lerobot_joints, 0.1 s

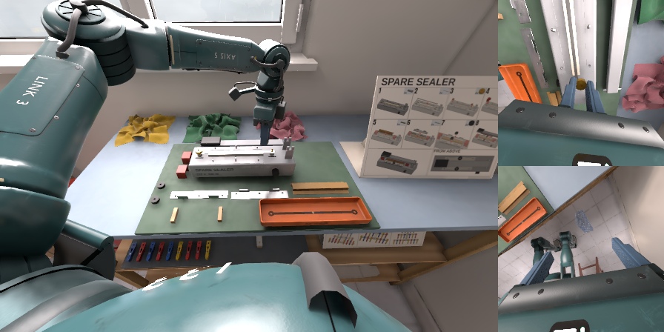R joints 143 70 -107 109 -61 115 -137, 337 -341 305, 0 1 -100, 0 -100 -1, 110. L joints 111 22 -114 79 -68 79 142, 532 112 123, 0 0 -100, 100 3 0, 19. Torso joints 247. Base. Head 18 45. Camera 107 25 438, 67 22 -71, 31 -95 0
{"right_j1.pos": 143.0, "right_j2.pos": 69.9, "right_j3.pos": -106.9, "right_j4.pos": 109.4, "right_j5.pos": -60.7, "right_j6.pos": 114.6, "right_j7.pos": -136.5, "right_grip.pos": 100, "left_j1.pos": 110.6, "left_j2.pos": 22.0, "left_j3.pos": -113.6, "left_j4.pos": 78.7, "left_j5.pos": -68.2, "left_j6.pos": 79.4, "left_j7.pos": 142.4, "left_grip.pos": 17, "t1.pos": 247.3, "forward.pos": 0.0, "left.pos": 0.0, "turn_left.pos": 0.0, "pan.pos": 17.9, "tilt.pos": 44.9}

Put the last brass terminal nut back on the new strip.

{"right_j1.pos": 143.0, "right_j2.pos": 69.9, "right_j3.pos": -106.9, "right_j4.pos": 109.4, "right_j5.pos": -60.7, "right_j6.pos": 114.6, "right_j7.pos": -136.6, "right_grip.pos": 100, "left_j1.pos": 109.8, "left_j2.pos": 18.5, "left_j3.pos": -114.0, "left_j4.pos": 76.9, "left_j5.pos": -67.7, "left_j6.pos": 78.3, "left_j7.pos": 151.5, "left_grip.pos": 0, "t1.pos": 247.4, "forward.pos": -0.1, "left.pos": 0.1, "turn_left.pos": 0.0, "pan.pos": 17.9, "tilt.pos": 44.9}
